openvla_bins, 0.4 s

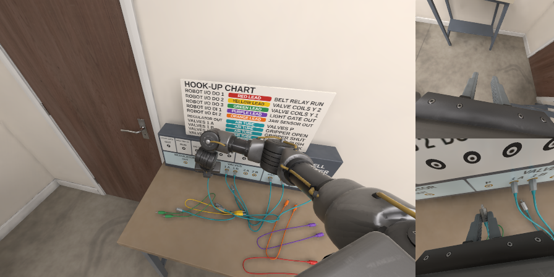R 6 173 830, 5 48 88, 99 9 -11, 14. L -624 612 181, -63 40 66, 37 -60 71, 30. Base. Head -21 40. Camera 1627, 0 -77 -64

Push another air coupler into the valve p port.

136 137 155 129 137 137 0 128 128 128 128 128 128 69 128 128 128 128 128
